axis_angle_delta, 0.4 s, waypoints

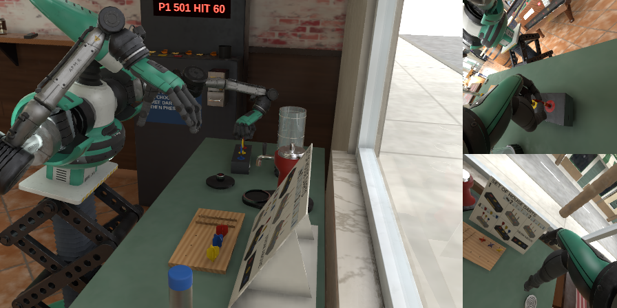R 403 -328 404, 0 0 -100, 100 0 0, 96, tips 15 -12 123, 21 106 124, 4 106 125, -13 107 122, -28 104 102. L 458 506 80, -1 -11 -99, 79 60 -8, 0, tips 18 -36 105, 19 -53 107, 7 -45 63, -10 -43 56, -22 -42 51. Base. Camera 662 -1153 669, -14 92 -36, 99 16 2

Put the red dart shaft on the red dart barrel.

right position: 0.0 0.1 0.2; rotation: -0.15 -0.94 -0.30 0.1; thumb: 0.0 0.0 0.0
left position: 0.0 0.1 -0.3; rotation: 0.24 0.46 -0.86 0.8; thumb: 0.2 -0.9 -0.3; index: 0.2 1.0 -0.6; middle: 0.0 0.0 0.1; ring: 0.0 0.0 0.0; little: 0.0 0.0 0.0
base: 0.0 0.0 0.0
